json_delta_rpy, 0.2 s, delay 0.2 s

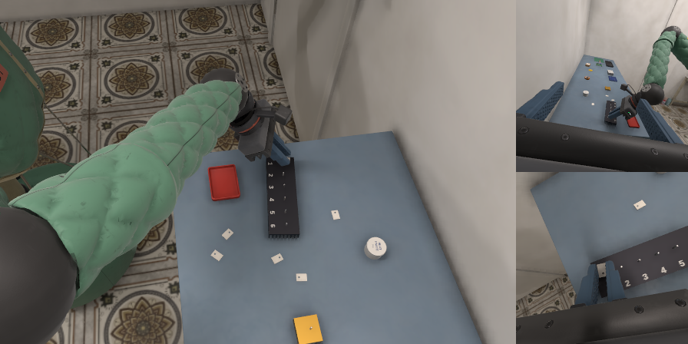R 714 -265 50, 57 -18 -80, -31 -95 0, 13. L 829 -4 312, -6 -100 -7, -100 7 -3, 110. Camera 544 -732 778, 13 51 -85, 98 -17 5

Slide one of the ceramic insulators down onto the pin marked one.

{"right": {"position": {"x": -0.1, "y": 0.0, "z": -3.5}, "grip": 0.00}}
